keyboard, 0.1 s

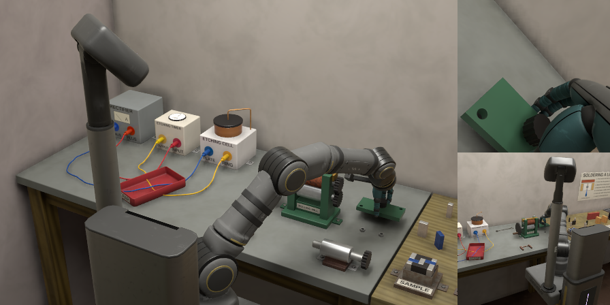R 403 922 1479, -1 100 -1, 51 1 86, 52, tips 12 8 105, 17 72 105, 3 72 106. Base. Camera 961, -1 45 89, 100 1 0

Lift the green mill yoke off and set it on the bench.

> f4 x15
